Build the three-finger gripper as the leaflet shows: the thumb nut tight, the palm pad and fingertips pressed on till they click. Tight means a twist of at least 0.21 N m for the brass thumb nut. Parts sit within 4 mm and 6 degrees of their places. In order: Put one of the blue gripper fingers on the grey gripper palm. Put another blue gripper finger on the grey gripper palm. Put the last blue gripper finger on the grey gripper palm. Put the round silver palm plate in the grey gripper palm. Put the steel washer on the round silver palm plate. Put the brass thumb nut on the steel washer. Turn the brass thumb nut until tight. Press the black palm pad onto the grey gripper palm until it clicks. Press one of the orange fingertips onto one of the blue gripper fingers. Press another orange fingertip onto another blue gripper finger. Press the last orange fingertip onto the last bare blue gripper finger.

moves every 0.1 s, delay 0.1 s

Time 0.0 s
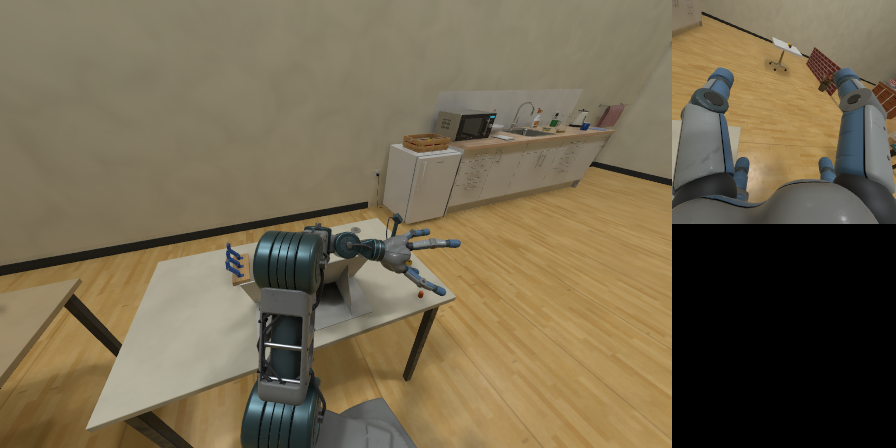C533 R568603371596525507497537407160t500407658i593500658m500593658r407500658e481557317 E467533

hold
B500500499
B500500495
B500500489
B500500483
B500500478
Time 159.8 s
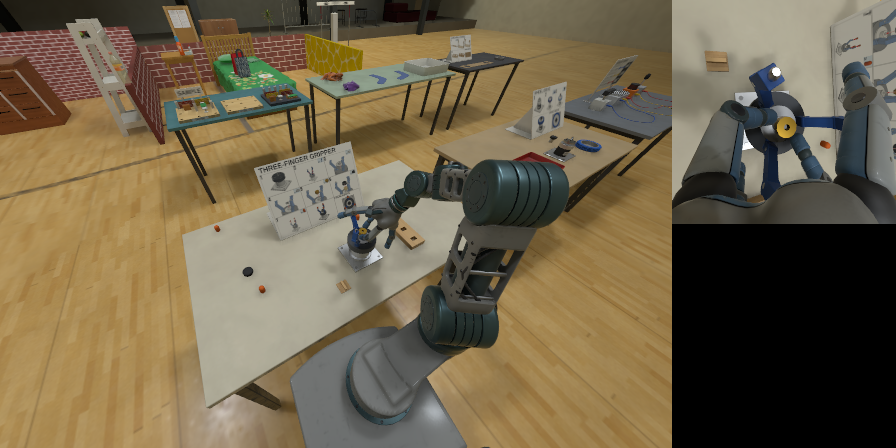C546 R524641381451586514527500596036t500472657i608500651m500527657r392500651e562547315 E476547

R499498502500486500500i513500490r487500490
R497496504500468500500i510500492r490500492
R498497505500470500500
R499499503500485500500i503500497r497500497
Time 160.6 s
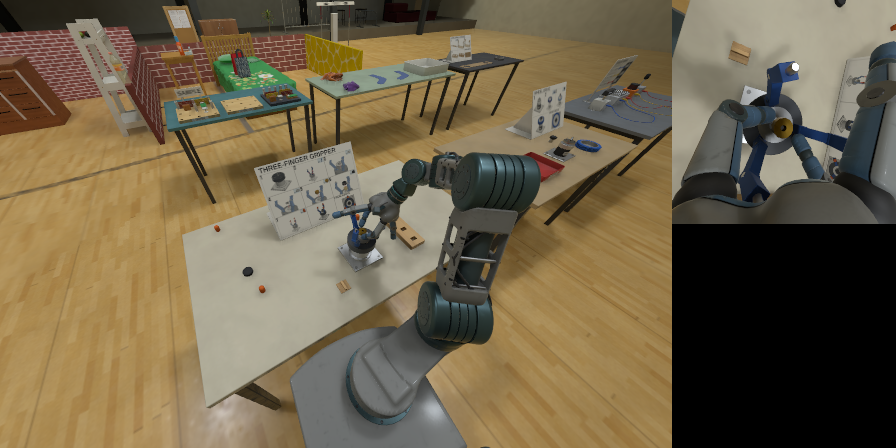C546 R523640382449586496493500600038t500471657i624500638m500529658r376500638e562551326 E476547

R499502500500487500500
R499504502500475500500
R499504504500470500500
R499501502500471500500t500505500m500494500
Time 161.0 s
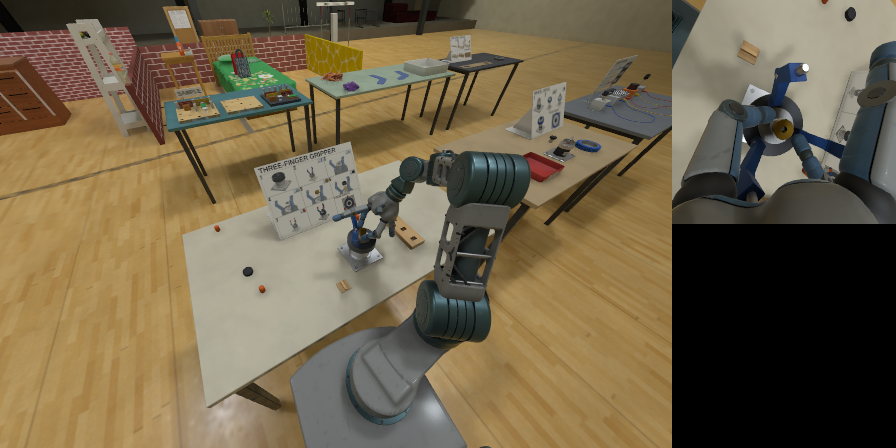C547 R523641382452586485470500595038t500471657i624500638m500529658r376500638e562555335 E476547

R499500501500481500500
Rt500505500m500494499
Rt500505500m500494499
Rt500499500m500494500
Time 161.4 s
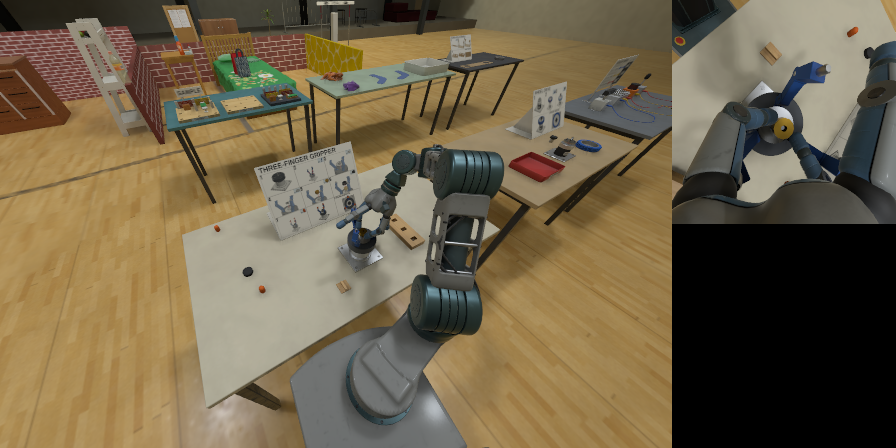C546 R523641382456586474449500586028t500476657i624500638m500523658r376500638e560557341 E476547

Rt500501500m500499500
Rt500509496i498500502m500488494r502500502
Rt500518491i496500504m500477486r504500504
R500500499500501500500t500522488i493500506m500469480r507500506
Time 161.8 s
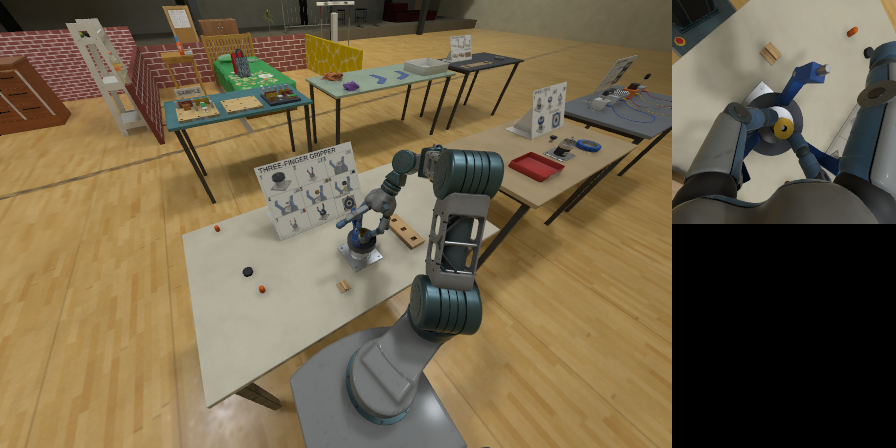C546 R523641382456586474450500586024t500478657i623500639m500521657r377500639e560557341 E476547

R500500499500509500500i493500505r507500505
R501500499500517500500i493500505r507500505
R501499498500521500500i493500505r507500505
R501499498500522500500i493500505r507500505
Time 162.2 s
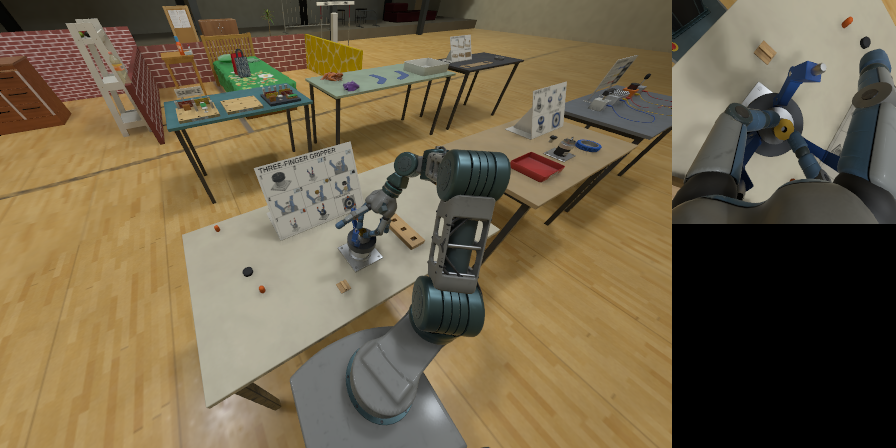C546 R523641382452586482464500593021t500480656i615500645m500520657r385500645e562554335 E476547

R501499499500522500500i493500505m500470481r507500505
R501499499500522500500t500518491i493500505r507500505
R500499499500522500500i493500504r507500504
R500499498500523500500i492500504r508500504e501492474
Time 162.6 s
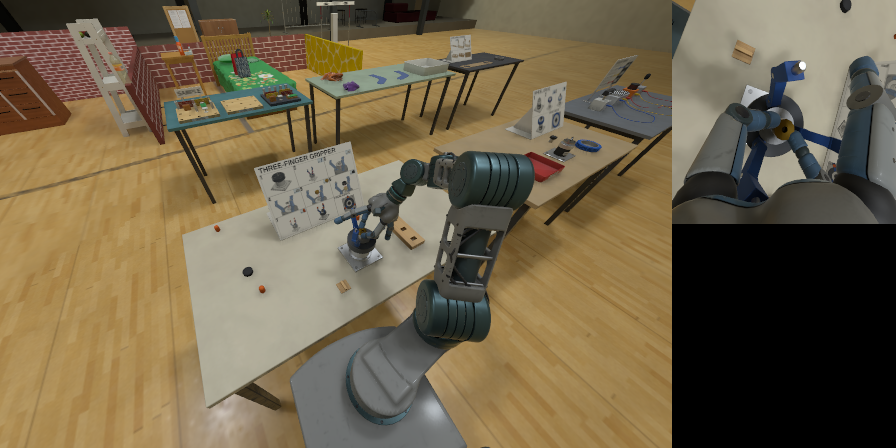C546 R523641382449586497495500600021t500480656i607500651m500520657r393500651e562550324 E476547

R500499499500523500500
R500500499500521500500i494500503r506500503
R500500500500514500500
Rm500468479
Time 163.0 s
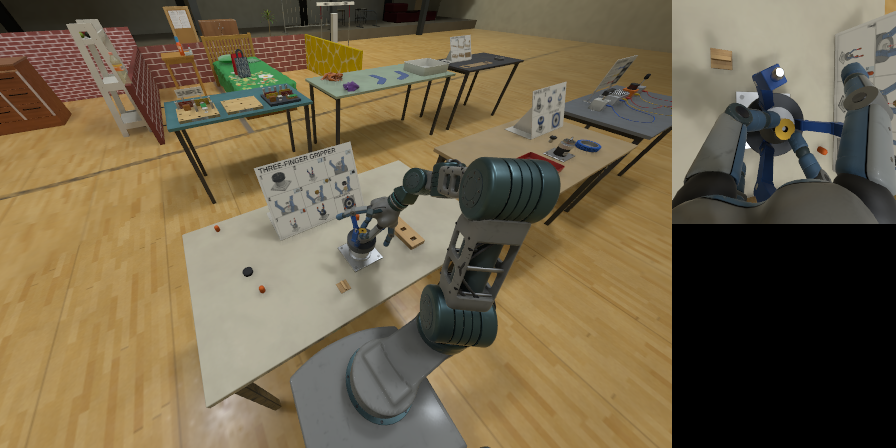C546 R524641381451586512525500597021t500480656i599500655m500520657r401500655e562547316 E476547

hold
hold
R499500500500500500500
hold
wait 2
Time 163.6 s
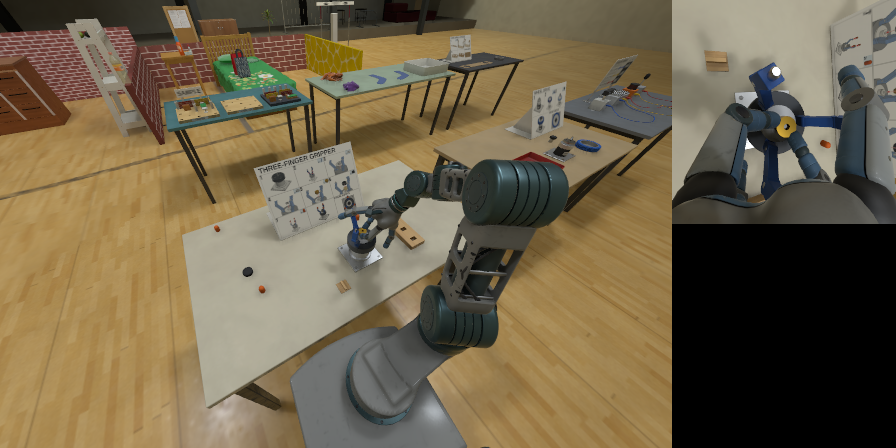C546 R524641381451586514528501596020t500480656i597500656m500519657r403500656e562547315 E476547

R500500500
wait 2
R499500500
Rt500512494m500478487
Rt500504499m500493497
Rt500499500m500501500
Rt500497500m500503500
Rt500495500i502500499m500506500r498500499
Rt500492501i513500493m500507500r486500493
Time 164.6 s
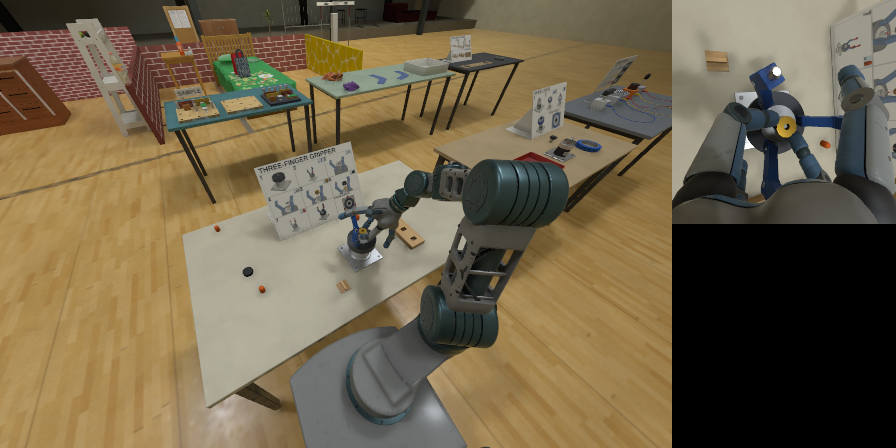C546 R524641381451586514527500596027t500477656i597500656m500523657r403500656e562547315 E476547

Rt500493501i518500490m500506500r482500490
Rt500497501i520500487r484500490
R500499501500496500500r491500493
R498497503500479500500i508500493r494500495
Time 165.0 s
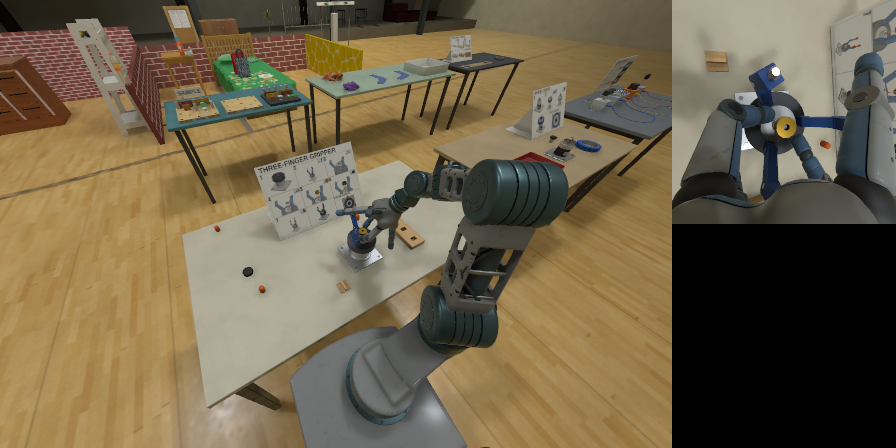C546 R524641381451586512525500597039t500471657i618500644m500529657r385500646e562547316 E476547

R497496504500466500500i506500495r494500495
R498498504500475500500r495500495
R499499501500490500500i503500497r495500495
Rr496500496
